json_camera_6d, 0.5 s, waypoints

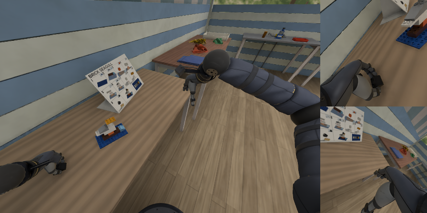R 137 -52 536, 0 74 67, -11 -67 74, 96, tips 15 -12 123, 21 106 124, 4 106 125, -13 107 122, -28 104 102. L -459 274 508, 0 74 67, 47 59 -65, 34, tips 15 -22 125, 24 -71 125, 6 -72 125, -10 -40 66, -22 -39 59. Base. Camera 562, 0 -74 -67
{"right": {"position": [0.137, -0.052, 0.536], "rotation": [-0.993, 0.076, -0.085, -0.114, -0.665, 0.738], "gripper": 0.096, "thumb": [0.015, -0.012, 0.123], "index": [0.021, 0.106, 0.124], "middle": [0.004, 0.106, 0.125], "ring": [-0.013, 0.107, 0.122], "little": [-0.028, 0.104, 0.102]}, "left": {"position": [-0.459, 0.274, 0.508], "rotation": [0.882, -0.317, 0.349, 0.471, 0.594, -0.652], "gripper": 0.034, "thumb": [0.015, -0.022, 0.125], "index": [0.024, -0.071, 0.125], "middle": [0.006, -0.072, 0.125], "ring": [-0.010, -0.040, 0.066], "little": [-0.022, -0.039, 0.059]}, "base": [0.000, 0.000, 0.000]}

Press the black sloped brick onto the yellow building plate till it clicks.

{"right": {"position": [0.138, -0.052, 0.536], "rotation": [-0.993, 0.076, -0.085, -0.114, -0.666, 0.738], "gripper": 0.096, "thumb": [0.015, -0.012, 0.123], "index": [0.021, 0.106, 0.124], "middle": [0.004, 0.106, 0.125], "ring": [-0.013, 0.107, 0.122], "little": [-0.028, 0.104, 0.102]}, "left": {"position": [-0.459, 0.274, 0.508], "rotation": [0.882, -0.317, 0.349, 0.472, 0.594, -0.652], "gripper": 0.014, "thumb": [0.015, -0.031, 0.123], "index": [0.024, -0.065, 0.125], "middle": [0.006, -0.065, 0.124], "ring": [-0.010, -0.040, 0.065], "little": [-0.021, -0.039, 0.058]}, "base": [0.000, 0.000, 0.000]}
